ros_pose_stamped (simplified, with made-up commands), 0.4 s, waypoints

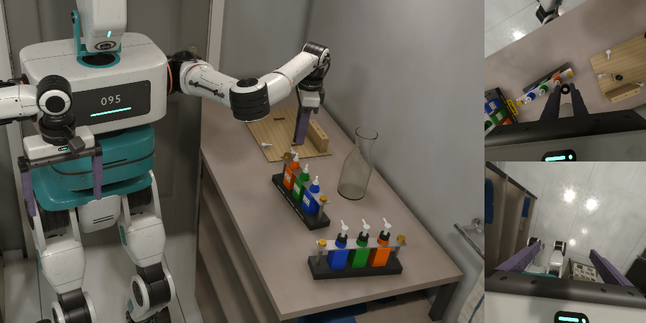R 333 -168 257, 0 0 -100, 0 -100 0, 128. L 220 532 182, -1 0 -100, -89 46 1, 24. Base. Camera 1310 -381 1088, -67 45 -58, 49 87 10
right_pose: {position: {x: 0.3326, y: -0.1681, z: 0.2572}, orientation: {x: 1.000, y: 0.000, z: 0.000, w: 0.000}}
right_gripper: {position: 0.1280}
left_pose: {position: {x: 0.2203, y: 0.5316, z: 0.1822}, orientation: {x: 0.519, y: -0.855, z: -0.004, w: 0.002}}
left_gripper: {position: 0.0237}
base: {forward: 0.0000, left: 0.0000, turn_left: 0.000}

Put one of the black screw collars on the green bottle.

right_pose: {position: {x: 0.3319, y: -0.1691, z: 0.2574}, orientation: {x: 1.000, y: 0.000, z: 0.000, w: 0.000}}
left_pose: {position: {x: 0.2941, y: 0.5152, z: 0.2048}, orientation: {x: 0.652, y: -0.759, z: 0.002, w: 0.002}}
left_gripper: {position: 0.0138}
base: {forward: -0.0002, left: -0.0001, turn_left: -0.001}
